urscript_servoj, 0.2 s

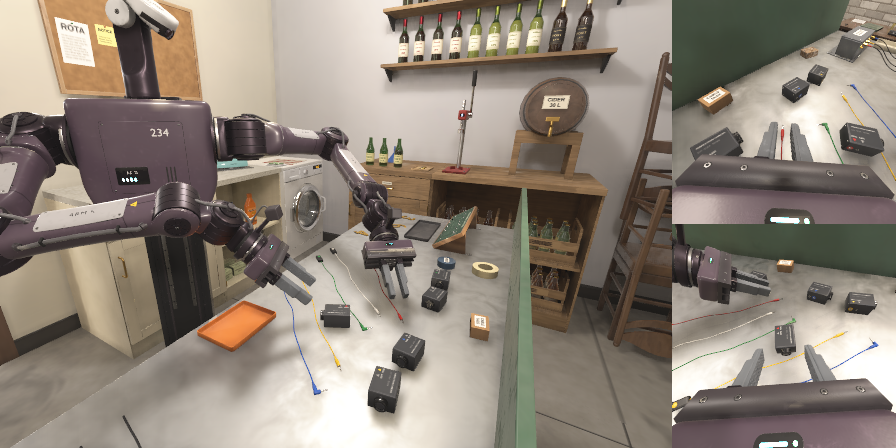R joints 63 -1 -79 89 -43 -33 -99, 424 293 77, 28 71 -65, 93 -38 -2, 58. L joints 98 116 -123 113 -11 7 -110, 457 482 50, 84 -18 -52, -21 -98 0, 18. Torso joints 691. Camera 967 155 400, -89 32 -32, 34 94 1
servoj([1.0987, -0.0105, -1.3784, 1.5601, -0.7494, -0.5714, -1.7195]) # right
rq_move(121) # right
servoj([1.7148, 2.0273, -2.1524, 1.9655, -0.1990, 0.1292, -1.9280]) # left
rq_move(214) # left
set_torso([0.691])

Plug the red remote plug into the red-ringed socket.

servoj([1.0988, -0.0456, -1.4088, 1.5027, -0.6963, -0.5671, -1.7605]) # right
servoj([1.7142, 2.0281, -2.1517, 1.9675, -0.1993, 0.1282, -1.9284]) # left
